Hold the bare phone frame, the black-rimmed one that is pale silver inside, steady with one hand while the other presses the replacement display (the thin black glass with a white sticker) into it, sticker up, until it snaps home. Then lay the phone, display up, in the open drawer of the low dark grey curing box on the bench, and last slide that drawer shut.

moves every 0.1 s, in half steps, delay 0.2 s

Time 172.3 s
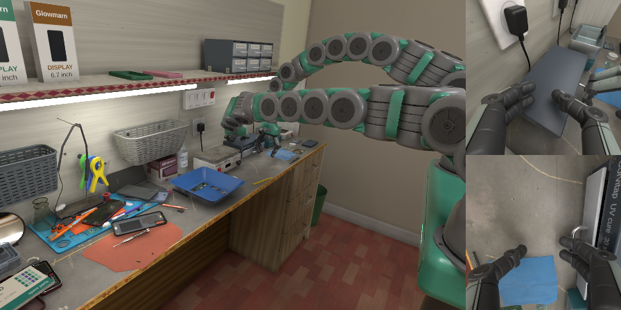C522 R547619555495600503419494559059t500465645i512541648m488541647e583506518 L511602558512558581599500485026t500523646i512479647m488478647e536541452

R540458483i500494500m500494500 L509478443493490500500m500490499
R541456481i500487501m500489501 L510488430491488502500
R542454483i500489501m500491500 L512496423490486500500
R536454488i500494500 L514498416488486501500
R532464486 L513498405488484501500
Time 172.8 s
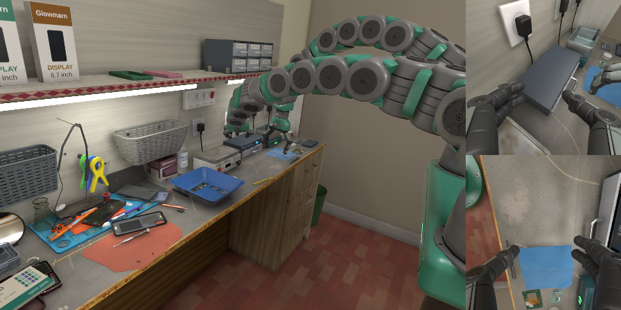C522 R558609549495600503419494558078t500454645i512550646m488549647e591492514 L512597544505561579600500493058t500538646i512463647m488463647e540519443

R521474492m500499500 L514498412488486501500
L510498430490488500500
L505498456493492500500
hold
L498498497
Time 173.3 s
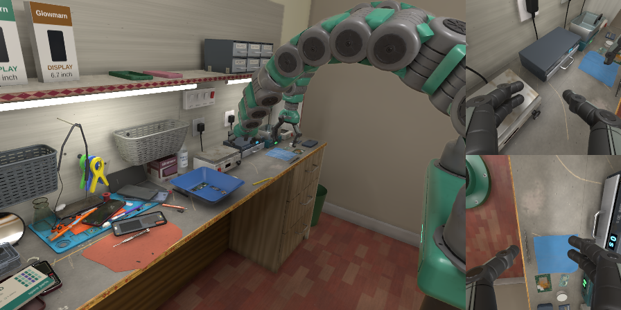C522 R564602547496600503419495559075t500454645i512546646m488545646e595486513 L516597523495567574600500506059t500539646i512462647m488462647e540507429

L497500500497500500500
hold
L500500500
hold
hold
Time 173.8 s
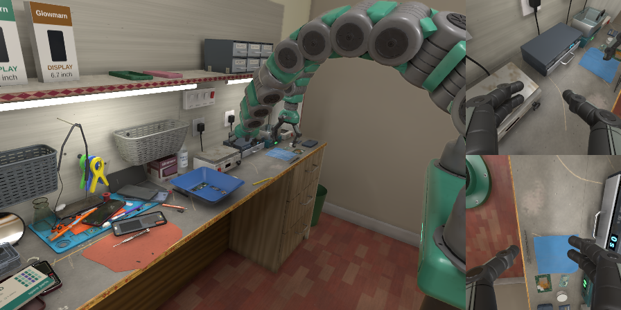C522 R564602547496600503419495559075t500454645i512546646m488545646e595486513 L516597521495569573600500507059t500539646i512462647m488462647e539506429

hold
hold
hold
hold
hold
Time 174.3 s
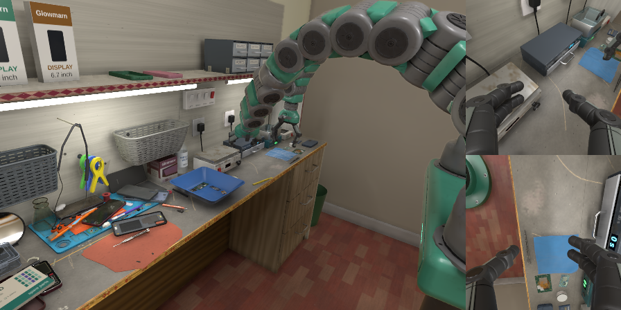C522 R564602547496600503419495559075t500454645i512546646m488545646e595486513 L516597521495569573600500507059t500539646i512462647m488462647e539506429

hold
hold
hold
hold
hold
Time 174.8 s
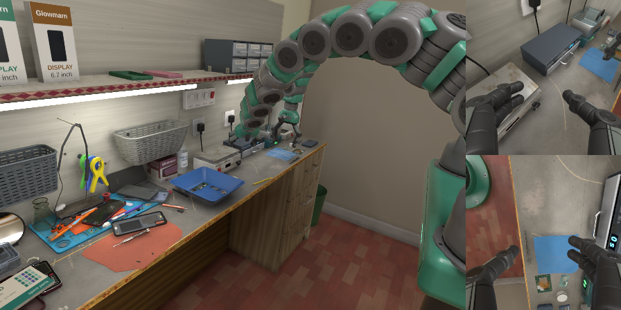C522 R564602547496600503419495559075t500454645i512546646m488545646e595486513 L516597521495569573600500507059t500539646i512462647m488462647e539506429

done
